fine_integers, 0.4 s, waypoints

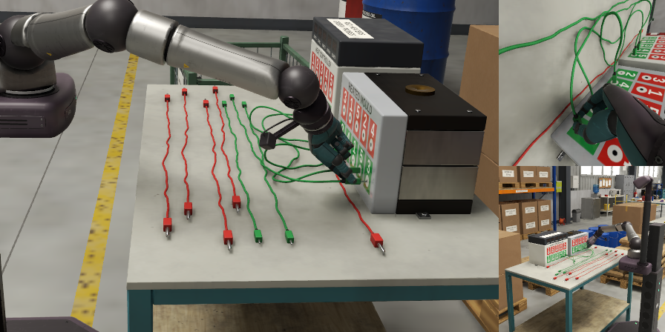R 720 -309 56, 67 -24 -71, -3 94 -34, 1, tips 15 35 124, 16 58 125, 7 45 63, -10 43 56, -22 42 51. Base. Camera 357 -1601 574, 12 93 -36, 99 -11 5
71979,-30910,5562,-1969,23840,-4059,99,1527,3536,12386,1591,5783,12465,673,4488,6261,-1001,4348,5556,-2177,4171,5080,0,0,0

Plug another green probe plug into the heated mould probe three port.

72973,-31020,5562,-1975,23844,-4061,0,1581,4256,12177,1793,4778,12161,667,4469,6325,-1014,4378,5533,-2134,4170,5081,-36,12,0
